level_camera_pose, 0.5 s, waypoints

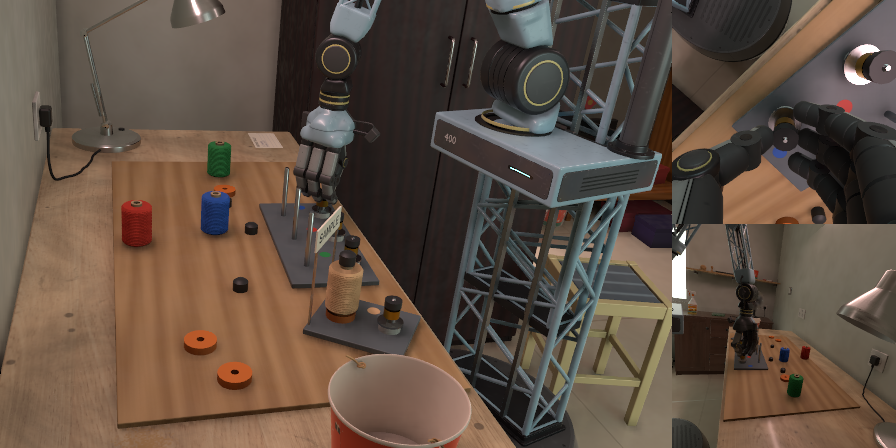R 33 542 1378, 0 100 0, -46 0 -89, 22, tips 0 -22 175, 30 17 176, 0 23 178, -30 16 177. Camera 623, 4 41 91, 99 -11 0
R508636595500600500454500411022t500500500i500500500m500500500r500500500

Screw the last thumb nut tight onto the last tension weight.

R508636594500600500400500503007t500506498m500494498
